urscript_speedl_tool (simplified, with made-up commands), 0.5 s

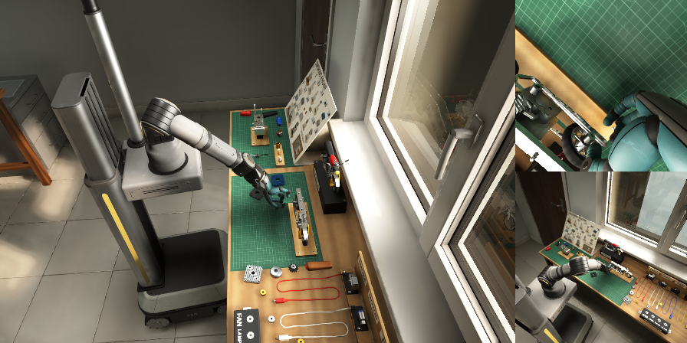R 67 924 844, 97 25 -4, -26 97 -2, 14, tips 15 25 91, 14 68 93, 5 37 62. Base. Camera 998, -3 68 73, 100 5 0

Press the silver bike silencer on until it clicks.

speedl(in_tool([0.034, 0.051, 0.029, 0.05, 0.21, 0.02]), a=5)
rq_move(244)
set_thumb([0.002, 0.020, -0.009])
set_index([0.003, -0.030, -0.008])
set_middle([0.000, 0.000, -0.003])
set_base([0.000, 0.000, 0.000])
